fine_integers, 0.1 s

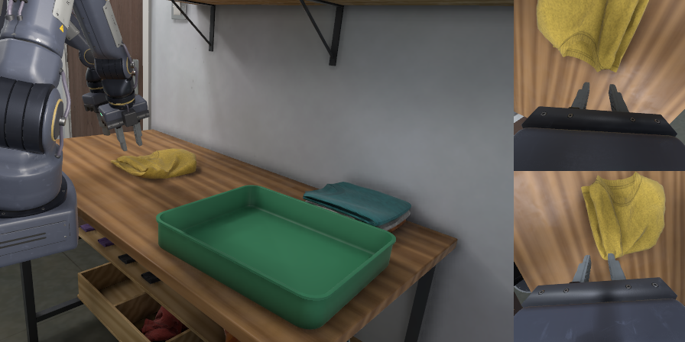R 384 90 108, 28 22 -93, 96 -10 27, 32. L 411 278 106, 24 1 -97, -92 -31 -23, 36. Base. Camera -84 -913 392, 65 70 -30, 75 -66 8
38400,8997,10765,22343,20847,5650,3175,41113,27779,10603,-24094,17487,-2849,3611,0,0,0

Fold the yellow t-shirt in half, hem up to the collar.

38650,9290,10771,23258,19446,5658,3475,43313,27867,10622,-24994,16297,-2903,3661,-5,0,-1
